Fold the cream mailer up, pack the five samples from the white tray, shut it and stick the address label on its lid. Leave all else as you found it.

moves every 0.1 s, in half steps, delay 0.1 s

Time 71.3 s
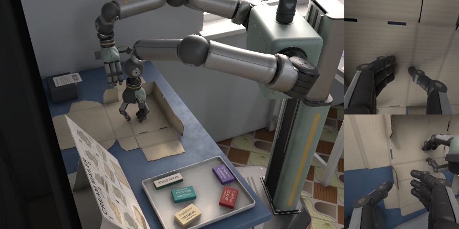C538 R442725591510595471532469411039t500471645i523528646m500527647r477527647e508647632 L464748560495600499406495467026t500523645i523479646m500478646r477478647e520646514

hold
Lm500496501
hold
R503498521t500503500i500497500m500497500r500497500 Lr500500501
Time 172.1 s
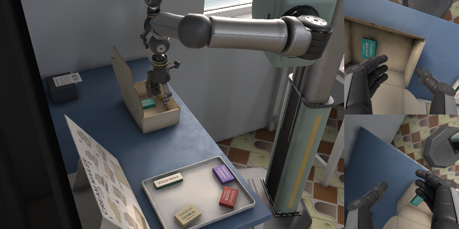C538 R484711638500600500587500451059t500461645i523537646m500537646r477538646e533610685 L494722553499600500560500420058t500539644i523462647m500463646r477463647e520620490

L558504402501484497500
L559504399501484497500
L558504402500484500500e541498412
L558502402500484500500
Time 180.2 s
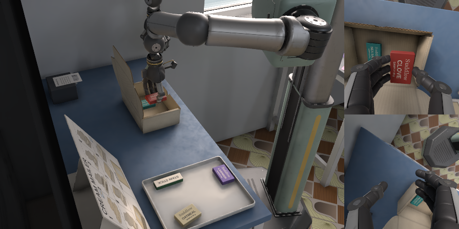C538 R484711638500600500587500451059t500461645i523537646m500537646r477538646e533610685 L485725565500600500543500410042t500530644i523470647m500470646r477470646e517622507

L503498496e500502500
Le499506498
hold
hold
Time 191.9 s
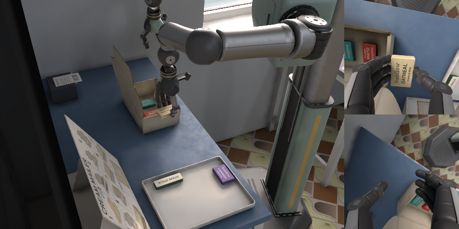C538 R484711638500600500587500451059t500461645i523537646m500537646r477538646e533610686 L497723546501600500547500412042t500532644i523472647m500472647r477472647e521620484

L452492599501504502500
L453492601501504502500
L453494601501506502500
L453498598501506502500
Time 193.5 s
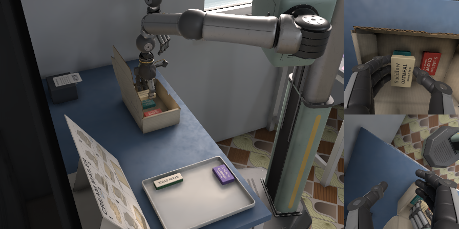C538 R484711638500600500587500451059t500461645i523537646m500537646r477538646e533610685 L478739585500600500541500409042t500532644i523472647m500472647r477472647e521635533

L504532498t500481495i500512497m500512497r500512497
L504514498t500494499i500504499m500504499r500504499
Lt500501500i500499500m500499500r500499500
hold
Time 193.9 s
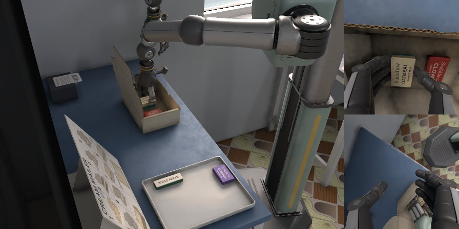C538 R484711638500600500587500451059t500461645i523537646m500537646r477538646e533610685 L478744585500600500541500409045t500534645i523471647m500471647r477471647e521638534

Li500499500m500499500r500499500
Lt500500499i500499500m500499500r500499500
Lt500502500i500497500m500497500r500497500
Lt500505500i500493500m500493500r500493500
Lt500505500i500495500m500495500r500495500
Lt500503500
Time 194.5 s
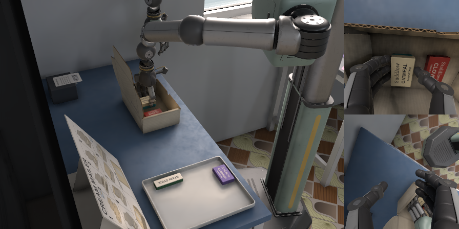C538 R484711638500600500587500451059t500461645i523537646m500537646r477538646e533610685 L478744585500600500541500409052t500536645i523467647m500467647r477467647e521638534

Lt500500501
hold
Lt500499500
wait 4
L503498494
hold
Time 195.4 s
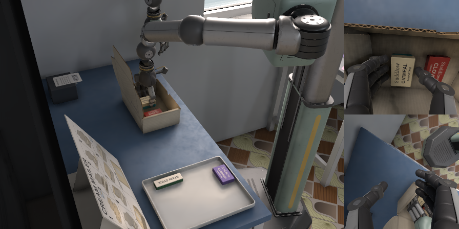C538 R484711638500600500587500451059t500461645i523537646m500537646r477538646e533610685 L478744585500600500541500409054t500537645i523465647m500465647r477465647e521638533

hold
hold
L504470498
L504440498
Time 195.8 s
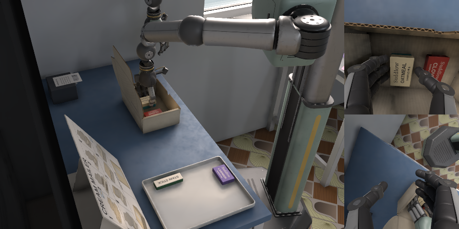C538 R484711638500600500587500451059t500461645i523537646m500537646r477538646e533610685 L478742585500600500541500409055t500537645i523465647m500465647r477465647e521637532

L503426496
L505430493t500499500i500502500m500502500r500502500
L513434474t500495500i500505500m500505500r500505500e493448465
L525440450e491450437
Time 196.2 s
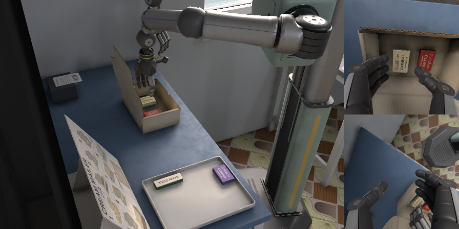C538 R484711638500600500587500451059t500461645i523537646m500537646r477538646e533610685 L479727583499600500541501409052t500536645i523466647m500466647r477466647e519626526

L539462424t500495500i500505500m500505500r500505500e491466416
L547486411t500499500i500501500m500501500r500501500
L549498403t500493499i500504499m500504499r500504499
L551504402t500499500i500502500m500502500r500502500
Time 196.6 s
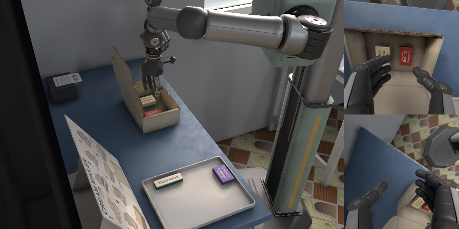C538 R484711638500600500587500451059t500461645i523537646m500537646r477538646e533610685 L487722565499600500541501409044t500532645i523470647m500470647r477470647e518620503

L546504404499500498500t500497500
L544504401t500491498i500505499m500505499r500505499e518492413
L541502400t500500501i500499500m500499500r500499500
L536500399i500499500m500499500r500499500
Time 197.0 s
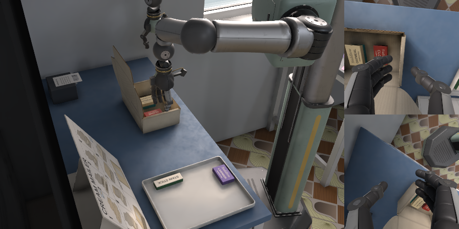C538 R484711638500600500587500451059t500461645i523537646m500537646r477538646e533611686 L496723544499600500541500409035t500526644i523474646m500474646r477474646e522619482

L529500395t500504501
L523500396e541492416
L518498395
L514496397
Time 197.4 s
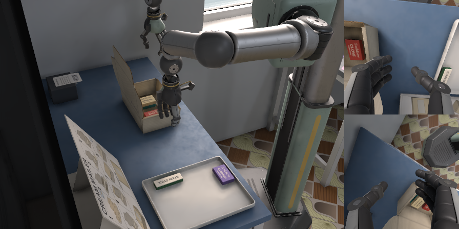C538 R484711638500600500587500451059t500461645i523537646m500537646r477538646e533611686 L501723521499600500541500409041t500530645i523472646m500472646r477472646e531617462

L508496393
L502494394e556496431
L497494394e554494441
L495494395500500500500e554496448
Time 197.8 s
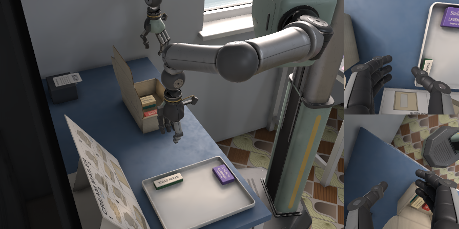C538 R484711638500600500587500451059t500461645i523537646m500537646r477538646e533610686 L502722497500600500541500409041t500530645i523472646m500472646r477472646e544617447

L495498395e552500453
L495504398500502500500e545504462
L495524416
L498542437
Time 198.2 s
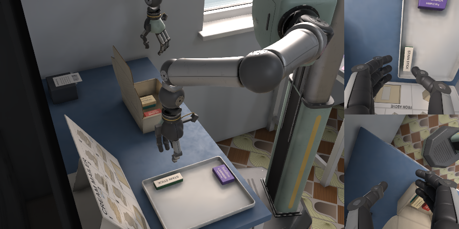C538 R484711638500600500587500451059t500461645i523537646m500537646r477538646e533610685 L501724476500600501540501408041t500530645i523472646m500472646r477472646e554618438

L499534464e503526494
hold
hold
L504496503
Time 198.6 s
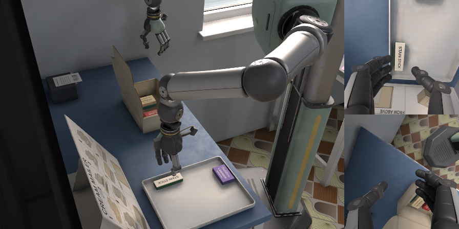C538 R484711638500600500587500451059t500461645i523537646m500537646r477538646e533610685 L500729471500600500540500408041t500530645i523472646m500472646r477472646e555621437

L503502501t500501500i500499500m500499500r500499500
L500524496500498500500
L500546491500496500500
L501558493
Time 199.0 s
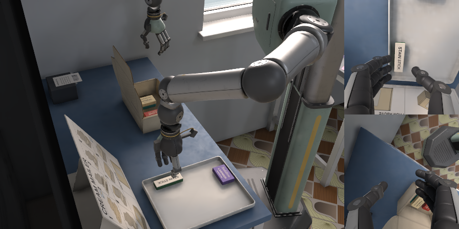C538 R484711638500600500587500451059t500461645i523537646m500537646r477538646e533610685 L500734470500600500541500409042t500531645i523471646m500471646r477471646e554624437

L501556497501498502500e492542502
L504544500e496538500
L504528500
L505514493
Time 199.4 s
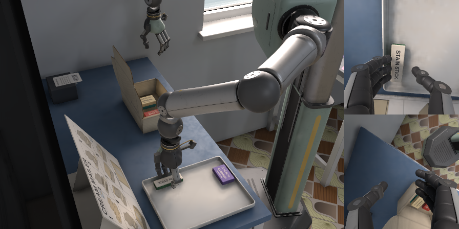C538 R484711638500600500587500451059t500461645i523537646m500537646r477538646e533610685 L500744470500600500542500409042t500531645i523471646m500471646r477471646e553631437

L510508485
L512508480
L514514479t500498500i500502500m500502500r500502500
L510516485t500495500i500506500m500506500r500506500
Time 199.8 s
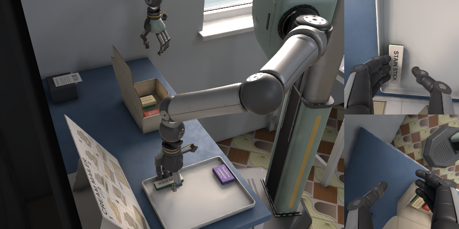C538 R485711639500600500587500451059t500461645i523537646m500537646r477538646e533610686 L501745468499600501542502409045t500531645i523468646m500468646r477468646e556631436

L509516491t500491500i500511500m500511500r500511500
L506518494t500489500i500512500m500512500r500512500
L506518494495498496500t500495500i500512500m500512500r500512500
Lt500495500i500511500m500511500r500511500
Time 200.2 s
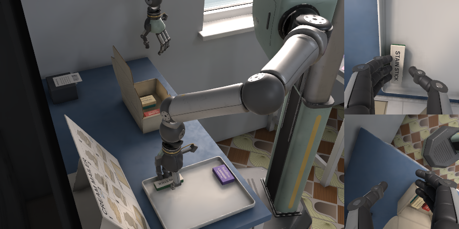C538 R485711639500600500587500451059t500461645i523537646m500537646r477538646e533610685 L500745469498600502542503409030t500522645i523474647m500474647r477474647e555632436

Lt500497500i500506500m500506500r500506500
Lt500497500i500506500m500506500r500506500
L511516483i500507499m500507499r500507499
L511492483
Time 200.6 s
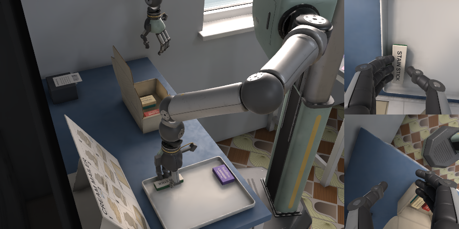C538 R484711639500600500587500451059t500461645i523537646m500537646r477538646e533610685 L500745469498600502542503409025t500519645i523476647m500476647r477476647e555632436

L512462484t500497499i500504499m500504499r500504499
L504436495t500491497i500504498m500504498r500504498
L503432501t500487495i500506498m500506498r500506498
L503456505t500502500i500501500m500501500r500501500
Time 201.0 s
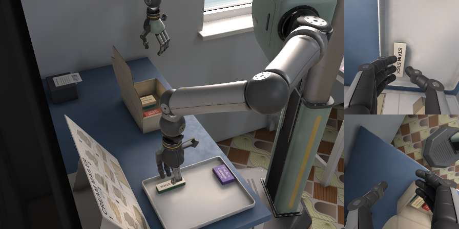C538 R484711638500600500587500451059t500461645i523537646m500537646r477538646e533610685 L502734467500600500543501410012t500513643i523483645m500483645r477483645e558627434

Lt500506502i500500501m500500501r500500501
L500498500
hold
hold
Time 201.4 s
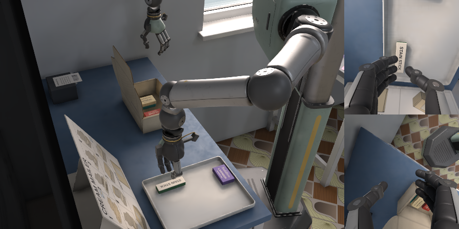C538 R484711638500600500587500451059t500461645i523537646m500537646r477538646e533610685 L502733467500600500543500410017t500518645i523483646m500483646r477483646e558626434

hold
hold
L502498504
hold
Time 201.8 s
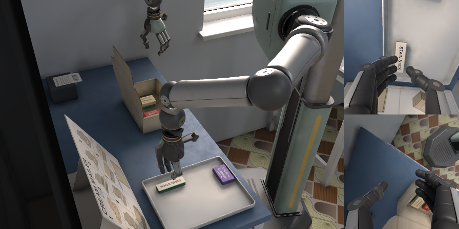C538 R484711638500600500587500451059t500461645i523537646m500537646r477538646e533610685 L502732467500600500543500410018t500518645i523483646m500483646r477483646e558626434

hold
hold
L503512501500502500500t500504500i500496500m500496500r500496500
L503524501t500508500i500493500m500493500r500493500
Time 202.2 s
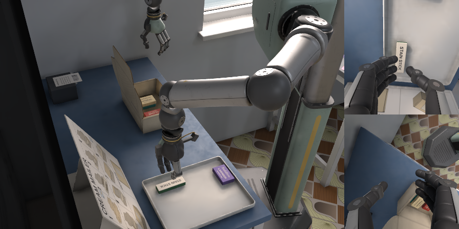C538 R484711638500600500587500451059t500461645i523537646m500537646r477538646e533610685 L502734468500600500542500409019t500519645i523483646m500483646r477482646e558627434

L503530501500502500500t500511500i500489500m500490500r500490500e488508507
L504530503500504500500t500510500i500490500m500490500r500490500e488508507
L502530504e486512508
L504530503500504500500
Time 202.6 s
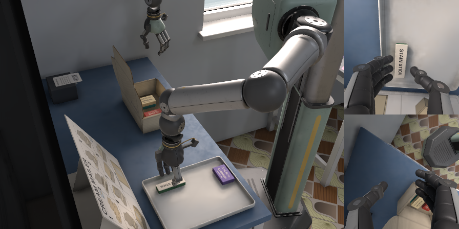C538 R484711638500600500587500451059t500461645i523537646m500537646r477538646e533610686 L502741468501600500540500408040t500529645i523472646m500472646r477472647e556629436

L503526501r500499500
L503524501
L500520500
L502520499
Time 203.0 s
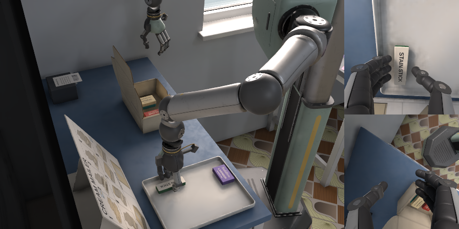C538 R484711638500600500587500451059t500461645i523537646m500537646r477538646e533610685 L502746468501600500539500408043t500531645i523471646m500470646r477470647e554632437

L503510501
L503502501
hold
Lt500498500i500501500m500502500r500502500
Lt500495500i500505500m500505500r500505500
Lt500491500i500508500m500508500r500508500
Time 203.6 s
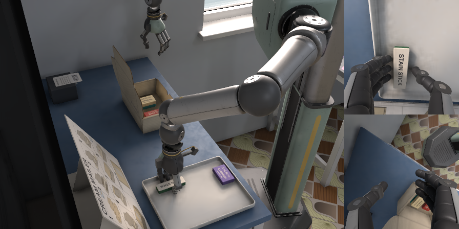C538 R484711638500600500587500451059t500461645i523537646m500537646r477538646e533610685 L502748468501600500539500408042t500530645i523471646m500471646r477471647e554633437

Lt500489500i500511500m500511500r500510500
Lt500496499i500502500m500502500r500502500
Lt500487496i500506498m500507498r500507498
Lt500477490i500511496m500511496r500512496
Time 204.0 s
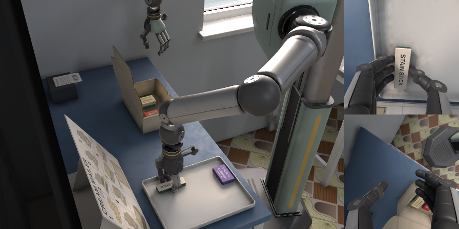C538 R484711638500600500587500451059t500461645i523537646m500537646r477538646e533610685 L502748468501600500539500408028t500523645i523478647m500478647r477478647e554633437

Lt500470485i500516494m500516494r500516494
hold
Lt500472486i500517494m500517494r500517494
L503494501t500473487
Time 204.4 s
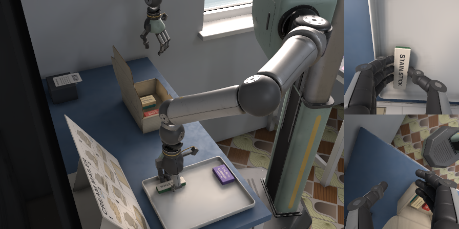C538 R484711638500600500587500451059t500461645i523537646m500537646r477538646e533610685 L502748468501600500539500408024t500520644i523478646m500479646r477479646e554633437

L503468501
L500442500
L501428502
L503434501e509466495
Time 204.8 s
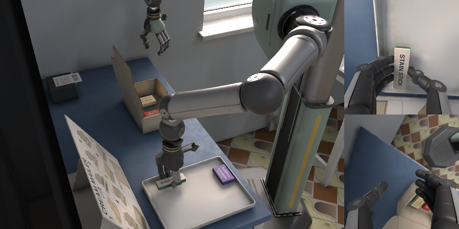C538 R484711638500600500587500451059t500461645i523537646m500537646r477538646e533610685 L502740468500600500539500408024t500520644i523479646m500479646r477479646e557628435

L502460499e504478498
L502486499
hold
hold
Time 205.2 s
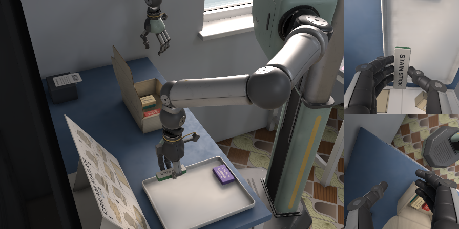C538 R484711638500600500587500451059t500461645i523537646m500537646r477538646e533610685 L502733468500600500539500408024t500520644i523479646m500479646r477479646e558626435

L503462514
L507430533
L510442565
L515474590500498500500e462484527
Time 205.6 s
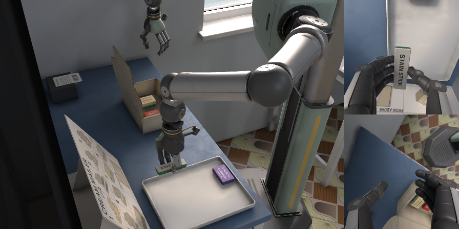C538 R484711638500600500587500451059t500461645i523537646m500537646r477538646e533610685 L502724473500600500539500408024t500520644i523479646m500479646r477479646e557622435

L514494602
L513500602
L511502603
L509504604500498500500
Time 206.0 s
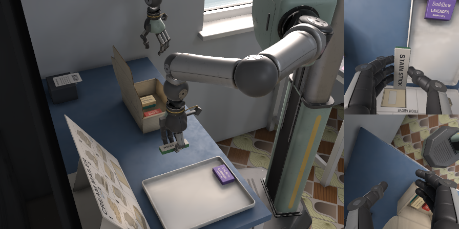C538 R484711638500600500587500451059t500461645i523537646m500537646r477538646e533610685 L505723495500600500540500408024t500520644i523479646m500479646r477479646e546621444

L503502601e436500567
L497502599e436498578
L488498600500500500500
L481498599
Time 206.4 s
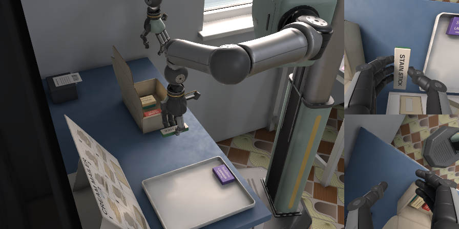C538 R484711638500600500587500451059t500461645i523537646m500537646r477538646e533610685 L504723517500600500541500409024t500520644i523479646m500479646r477479646e532621460

L475496596
L469494597
L464494593e462496594
L459492593e468478604
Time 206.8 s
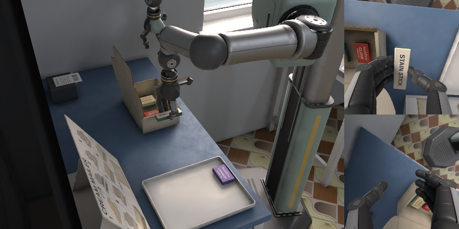C538 R484711638500600500587500451059t500461645i523537646m500537646r477538646e533610685 L498723539501600500541500409024t500520644i523479646m500479646r477479646e522622480

L457492589e475480605
L455494588501498502500
L459510579
L466522567
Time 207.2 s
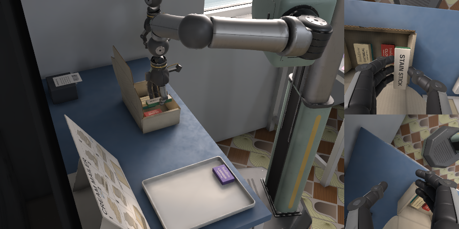C538 R484711639500600500587500451059t500461645i523537646m500537646r477538646e533610685 L488722559500600500541500409024t500520644i523479646m500479646r477479646e518621501

L480516538
hold
hold
hold
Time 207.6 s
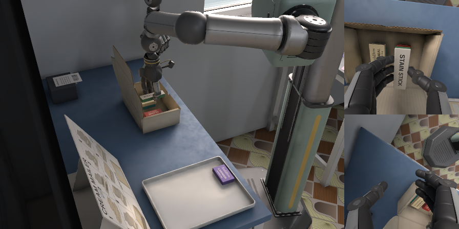C538 R484711638500600500587500451059t500461645i523537646m500537646r477538646e533610685 L484725566500600500542500409024t500520644i523479646m500479646r477479646e517623507

hold
L503498501
L502516499
L501544497
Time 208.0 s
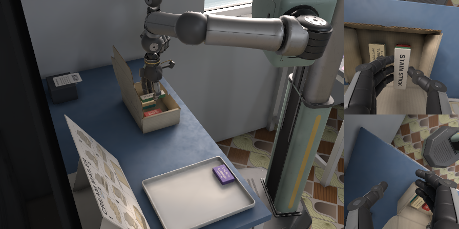C538 R484711638500600500587500451059t500461645i523537646m500537646r477538646e533610685 L484725566500600500541500409024t500520644i523479646m500479646r477479646e517624507

L501564497t500474488m500518494r500518494
L503572496e497542520
L504562498
L504542498
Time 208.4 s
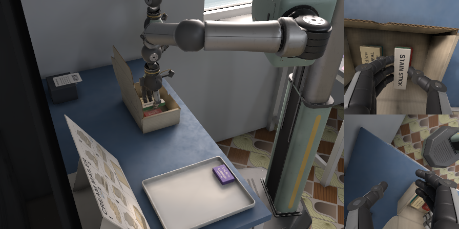C538 R484711638500600500587500451059t500461645i523537646m500537646r477538646e533610685 L484740566500600500542500409024t500520644i523479646m500479646r477479646e517633510

L503522496t500486495i500509497m500509497r500509497
Lt500499500i500500501m500500501r500500501
L502500499t500501500i500499500m500499500r500499500
Li500499500m500499500r500499500
